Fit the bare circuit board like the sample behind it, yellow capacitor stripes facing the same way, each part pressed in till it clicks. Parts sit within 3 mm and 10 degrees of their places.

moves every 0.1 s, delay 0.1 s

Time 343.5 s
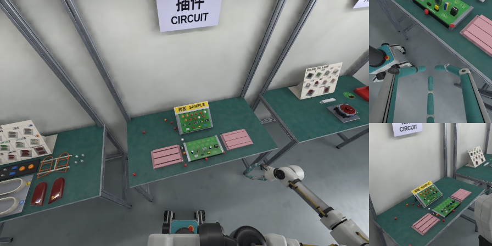C554 R607759332457586525580524555028t500479699i518510700m483510700e643656230

R487504528517484505500
R487504528518484505500
R486505528518484505500
R486506528519485504500
R486506527519486504500
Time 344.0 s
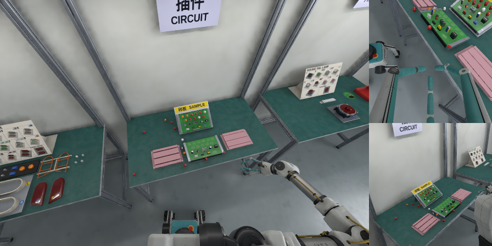C554 R601761345442574534562513577028t500479699i518510700m483510700e643658242

R486506527520487503500
R485506527520487503500
R485506527521488503500
R484506527521488503500e492519534
R486505523519490502500e493526524
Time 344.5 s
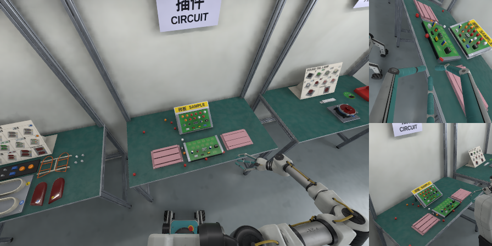C554 R594763358431560541545491589028t500479699i518510700m483510700e642661257

R487505519516492502500e493530516
R489504516514493502500e493531509
R487505517516493502500e491536509
R484508520519493502500e488542511
R482509519518494502500e486542511
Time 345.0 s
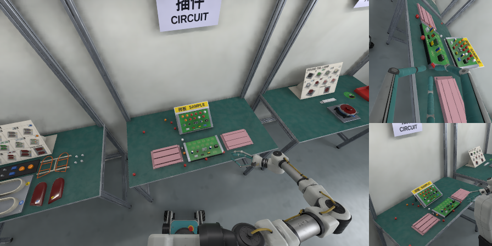C554 R589765368423546544533469589028t500479699i518510700m483510700e639672264

R482509516514496501500e487536510
R486505510509498501500
R491502504504499500500
R496499501
hold
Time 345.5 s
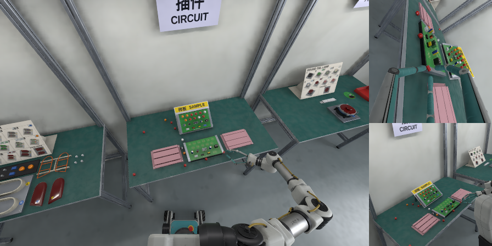C554 R582768374419536547528453584028t500479699i518510700m483510700e634685268

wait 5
R500498499
hold
hold
hold
R496500499502504502500
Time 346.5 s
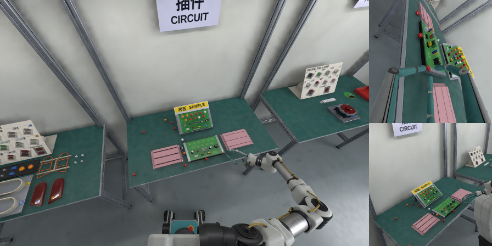C554 R582768374419536547528453584028t500479699i518510700m483510700e634685268

R492502499503507504500
R489505499504509506500
R489504501504509506500
R490504502503507504500e493525485
R490502503e494519491
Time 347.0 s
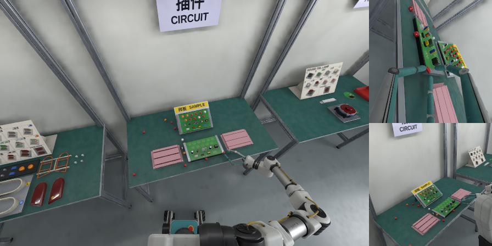C554 R579769375423529557540452578028t500479699i518510700m483510700e634691263

R492502503e494515497
R493501503e495511500
R495501502
hold
hold
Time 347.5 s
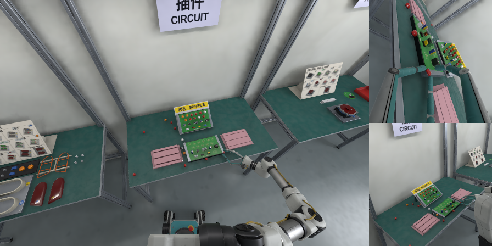C554 R577771377424527558542452577028t500479699i518510700m483510700e632696260

R499498499
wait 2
Rt500504500i495498500m505497500
hold
Rt500504500i495498500m505497500
Rt500499500i495497500m501499500
hold
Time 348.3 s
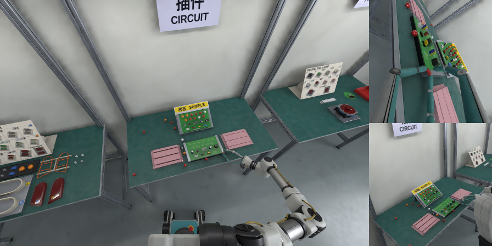C554 R577771377424527558542452577020t500482699i513508700m486509700e632696260

Ri496497500
Ri495497500
hold
Ri495497500
Rt500502500i497499499m504497499
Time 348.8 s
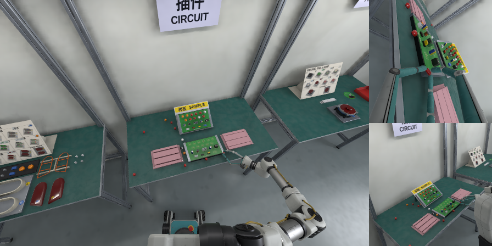C554 R577771377424527558542452577015t500481699i506504700m486508700e632696260

Rt500507498i492495496m511494496
Rt500512496i487493493m517490493
Rt500514495i487492493m517489492
Rt500511496i491495495m513489494
Rt500508498i495497498m508490496
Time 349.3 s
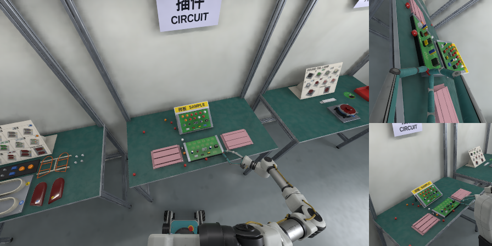C554 R577771377424527558542452577007t500483699i500500697m491508699e632696260

Rm508489496
hold
hold
R499491499e501499497
R499483499498500499500e504494494
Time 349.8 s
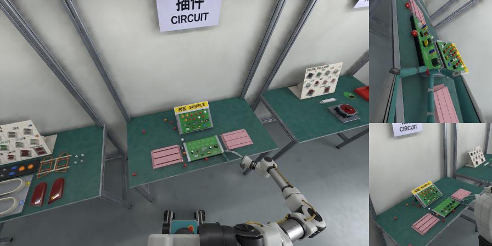C554 R577771377424527558542452577007t500482699i501500697m490508699e632696260

R499479501492501496500t500509497m508489496e509483495
R500480503485501492500e511473501
R501482506481502490500
R503485508479502489500
R505487508479503489500
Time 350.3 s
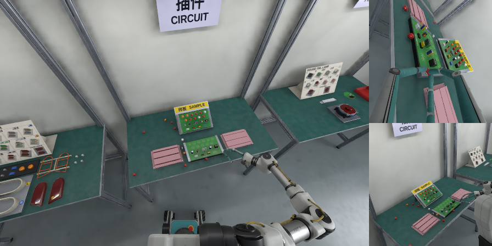C554 R577765378427541554539461583007t500482699i500500697m490507699e636688260

R505489510479504488500i496498498m508488495
R505490510479505488500
R505491511479505488500
R506492511479506488500
R505493511480506487500
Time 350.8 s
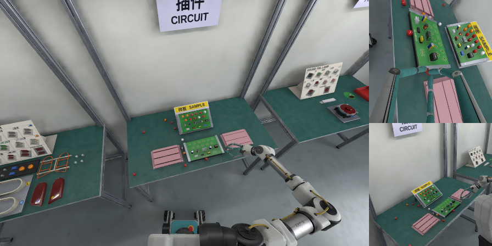C554 R580762381438568540539482590008t500482699i500500697m489507699e637679267

R505494512481506486500
R505495512481506486500
R505495512481507486500t500510497i497498499
R504496512481507486500t500511497m509487495
R504497511482507485500t500512496i496497498m510487494
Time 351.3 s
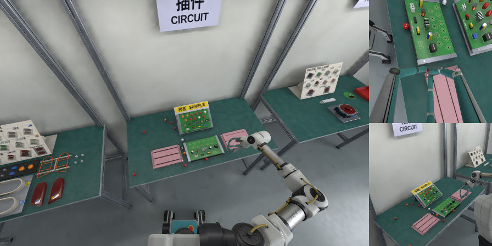C554 R584762385456587522545501589008t500482699i500500697m489507699e631680280

R504498511482507485500i495497498m511486494
R504499511482507484500t500513496i493496497m513485493
R503499512483508484500t500514496i492495497m514484493
R503501512484507484500i493495497
R503502511484507483500t500513496
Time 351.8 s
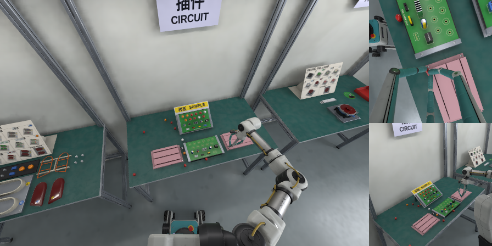C554 R588763389478598499556513581008t500483698i499500697m489507699e619680299

R503504510484507483500i494496497e451494547
R501506509485507483500e446493546
R501508507487507484500
R500508505490505486500
R499506501494503491500t500511497i497498499m511485494
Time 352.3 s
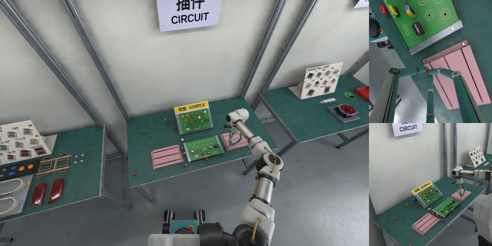C554 R591765392501597477568517571008t500483699i499500697m488506699e599678318

R499502500497501495500t500509497i500499500m509488495
Rm510488495
Rt500511497
hold
hold
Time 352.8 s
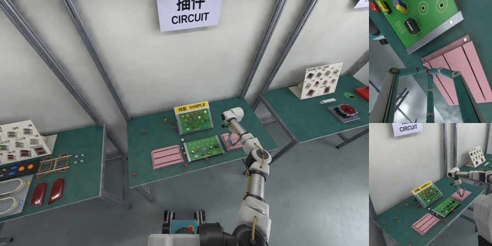C554 R593767393508595471572515568008t500482699i500500698m488506699e590679323

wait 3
R498499497
hold
R499498497
hold
hold
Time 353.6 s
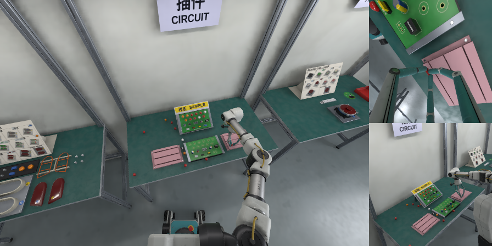C554 R592767392508595471572515568008t500482699i500500698m488506699e591679322

hold
R499502499
R498505500501500500500
R498508501
R498506501
R498504500
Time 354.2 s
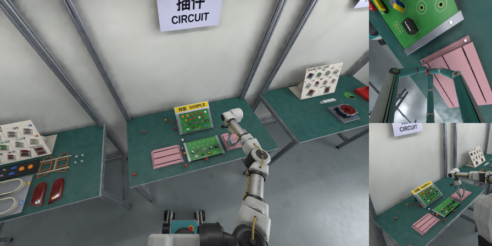C554 R592769393508595471572515568008t500482699i500500698m488506699e590680323

R499502499
R499502498
R499502498
R499502498
R499501498
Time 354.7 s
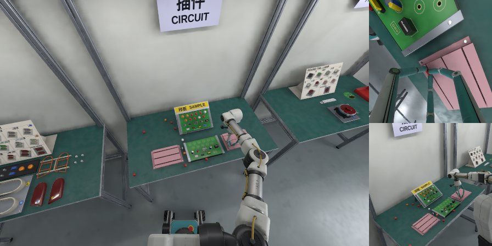C554 R592771393508596471572515568008t500482699i500500698m488506699e588681323

hold
hold
hold
Ri499500500
hold
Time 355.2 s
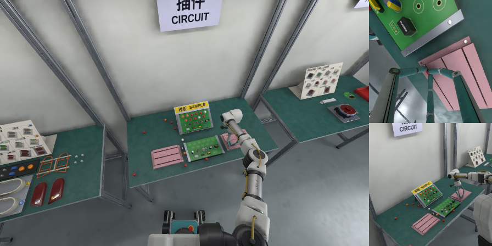C554 R592772393508596471572515568008t500482699i500500698m488506699e587681323

hold
R499500498
R499502498
hold
Rt499512496i499498499m511487494
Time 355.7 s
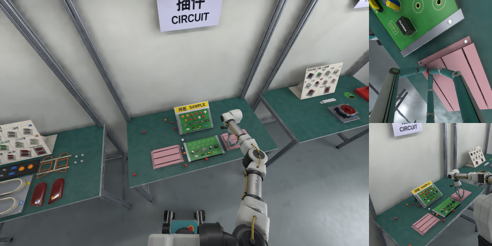C554 R592773393508596471572515568008t500483699i501500698m488507699e587681323

Ri498498499m512487494
hold
hold
Rt500506498i499499499m506493497
Rt500499500i501500500m500499500
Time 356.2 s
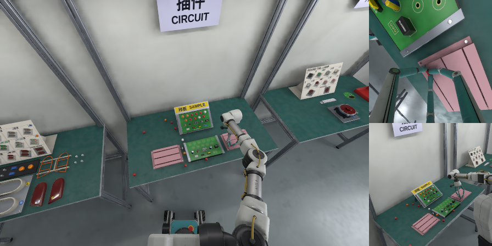C554 R592773394508596471572515568008t500483698i500500698m489507699e587682324

Rm499500500
Rt500499500i502501500m499501500
Rt500499500i502502500m498501500
Rt500498500i503502500m498501500
Rt500494500i510506501m494503500
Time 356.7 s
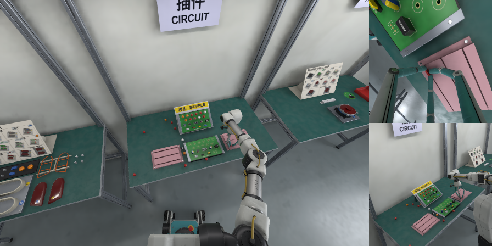C554 R592773394508596471572515568013t500480699i503501697m486508699e587682324

Ri515509502m495502500
Rt500497501i517510502m497502500
Rt500501501i517510503
Rt500503500i516509503
Rt500503500i516509504
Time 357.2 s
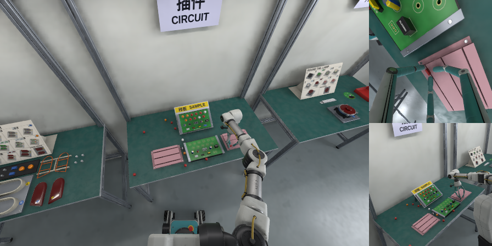C554 R592772394508596472572514568027t500476700i513507696m481511700e587681324

Ri516509504
Ri516509505
Ri516509505
Ri516510506
Ri517510506
R499501498i517510506
R499499498i518510506
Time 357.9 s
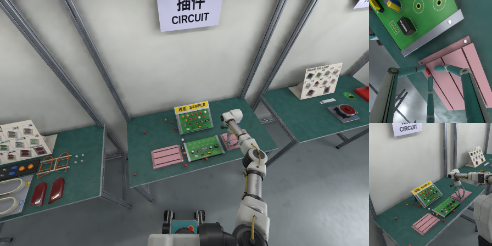C554 R593772394508596472572514568029t500478699i516509698m481511700e587681324

R499496498i518511505
R498493498
R498491498i515509504
R499490498501497501500t500505500i497498500m504497500
R499492497502490504500i491495498
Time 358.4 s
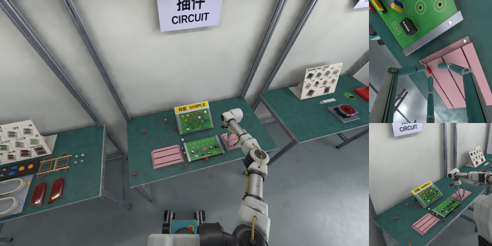C554 R592770394508596472572514568038t500478699i528516702m481511700e589680323

R500493496504484506500t500505500i488493497
R499495495504481507500i491495498
R499496496505480506500t500502499i496497498m503499499e522496488
R499497496505479506500t500506498i491495497m509495497
R499497496505478506500t500499500i498499500m500501500
